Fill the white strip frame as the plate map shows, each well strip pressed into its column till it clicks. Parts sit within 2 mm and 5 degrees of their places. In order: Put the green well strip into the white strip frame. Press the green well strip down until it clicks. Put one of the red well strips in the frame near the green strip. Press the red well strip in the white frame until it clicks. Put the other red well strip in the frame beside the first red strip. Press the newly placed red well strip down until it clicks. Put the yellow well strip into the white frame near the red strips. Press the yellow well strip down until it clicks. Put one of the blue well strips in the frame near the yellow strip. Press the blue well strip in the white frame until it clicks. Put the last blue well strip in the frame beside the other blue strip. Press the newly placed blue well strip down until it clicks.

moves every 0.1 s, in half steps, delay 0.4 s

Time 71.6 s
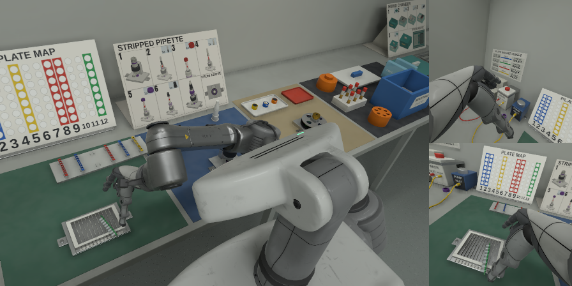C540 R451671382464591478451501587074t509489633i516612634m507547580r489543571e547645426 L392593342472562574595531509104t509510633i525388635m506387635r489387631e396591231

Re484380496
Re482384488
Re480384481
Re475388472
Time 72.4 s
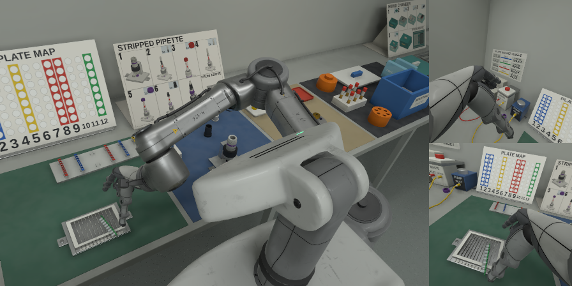C540 R451671382463590478451501587074t509489633i516612634m507547580r489543571e542600427 L392592342472562574595531509104t509510633i525388635m506387635r489387631e396590231

R501498498501490498500t502512501i500487501
R501498498501484498500t502511500i500489499
R501498496503478497500t502510498i500489495
R498498492505474496500t502510495i500489492
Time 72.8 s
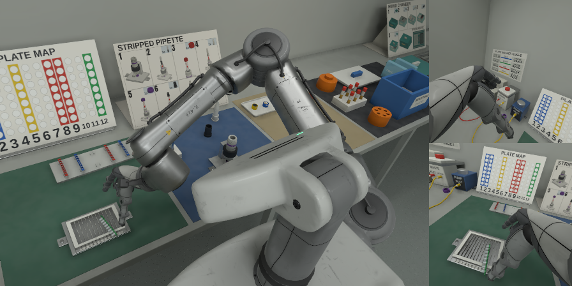C540 R451671381463590478451501587068t509493634i516607635m507547580r489543571e537579419 L391592341472562574595531509104t509510633i525388635m506387635r489387631e396590231

R498498492505470496500t502510492i500490490e507486496
R498496492505464496500t502510490i500491493e507482494
R498496494505462496500t502509493i501491497
R498498492507462496500t502509496i501490499
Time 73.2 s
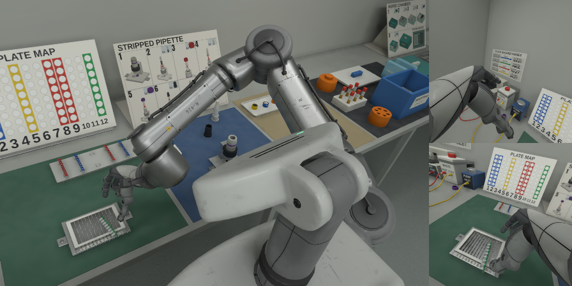C540 R451671381468592476440501580045t512507633i516590632m507547580r489543571e538577419 L392592342472562574595531509104t509510633i525388635m506387635r489387631e396590231

R498500492507462496500t502508499i501494500
R498498492507462496500i501495500
R498496492506462498500t500504500i500498500
R500498492506462498500t501504500e481462468
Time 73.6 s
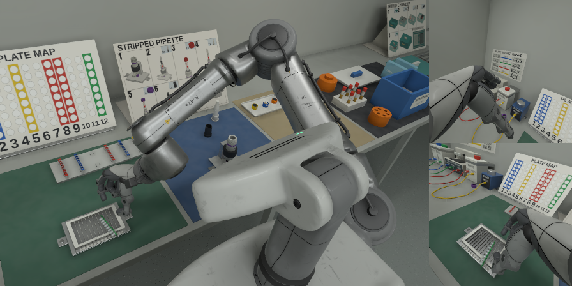C540 R450671379478594473422500563027t515520623i517578624m507547580r489543571e539574418 L392592342472562574595531509104t509510633i525388635m506387635r489387631e396590231

R500500492506462498500t500502499i501493498m500500499r500500499e461444443
R497500490508462500500t500501500i500499500m500500501r500500501e428418394
R496496493509464502500t500501500i500501500m500500501e409414364
R498496492509464502500m500500501r500500501e419440375
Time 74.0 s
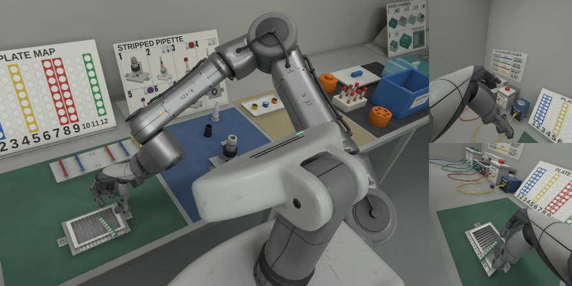C540 R450671378487595473408499539017t516527622i518572624m507547580r489543571e538569415 L392593342472562574595531509104t509510633i525388635m506387635r489387631e396590231

R500498494506462500500e440472413
R502504493506462500500
R503504495509462502500
R502504493509462502500
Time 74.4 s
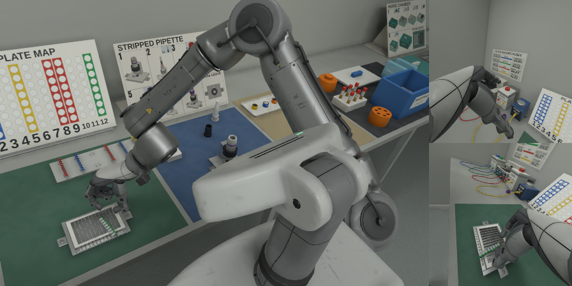C540 R449671377494597477401498514014t516529622i518571624m507547581r489543572e526555396 L391592342472562574595531509104t509510633i525388635m506387635r489387631e396591231

R500502492507462502500
R500504492507462502500e485514500
R500506494507462504500e490516507
R501506498505464505500
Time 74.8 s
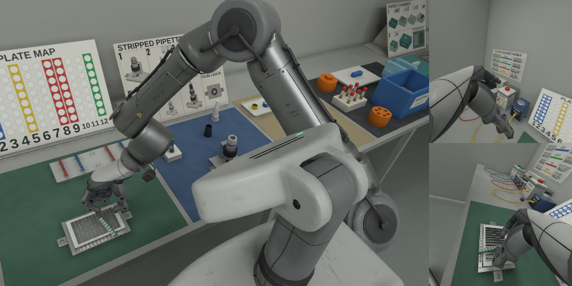C540 R449672376500598481401497486014t516529622i518572624m507547581r489543572e518551385 L392592342472562574595531509104t509510633i525388635m506387635r489387631e396590231

R501506498505464505500
R503506495505464505500
R503506495505468505500
R503506497504474505500
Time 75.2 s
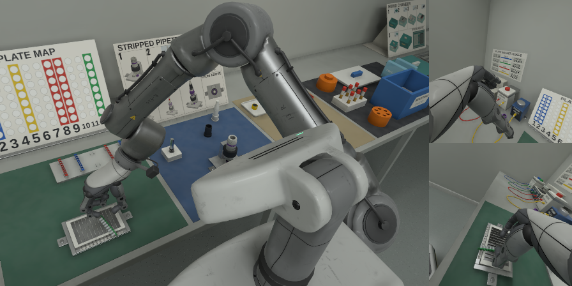C540 R449673375502599486409496459014t516529622i518572624m507547581r489543572e515553384 L392592342472562574595531509104t509510633i525388635m506387635r489387631e396590231

R502508499503482503500
R502514499502488501500
R502516499
R502512499
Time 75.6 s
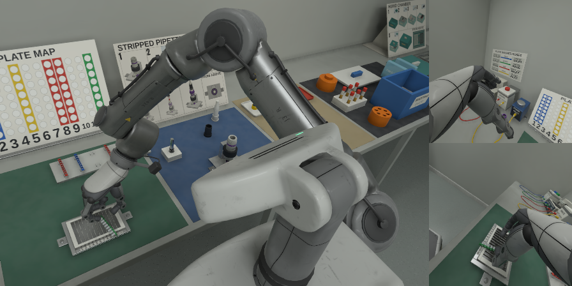C540 R449675374502600490421495439014t516529622i518572624m507547581r489543572e513556384 L391592342472562574595531509104t509510633i525388635m506387635r489387631e396590231

R502508499
R504504499
hold
hold
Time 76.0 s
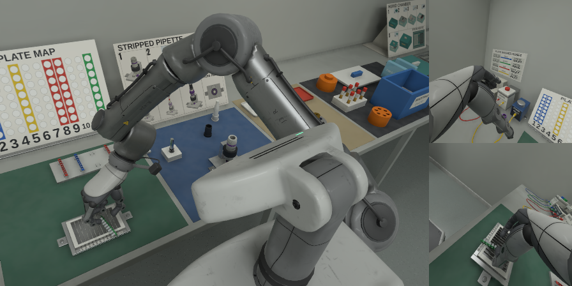C540 R448678374501600492426496433014t516529622i518572624m507547581r489543572e512559386 L392592342472562574595531509104t509510633i525388635m506387635r489387631e396590231

R502498499
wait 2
R501506498
R501514498
R501522498
R501526498499500502500
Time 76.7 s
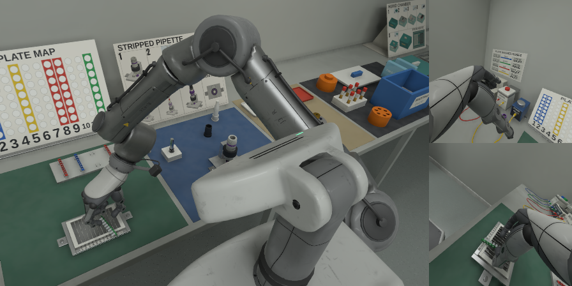C540 R449679374501600492426496433014t516529622i518572624m507547581r489543572e511560386 L392592342472562574595531509104t509510633i525388635m506387635r489387631e396590231

R503522497
R504514499
R504506499
hold
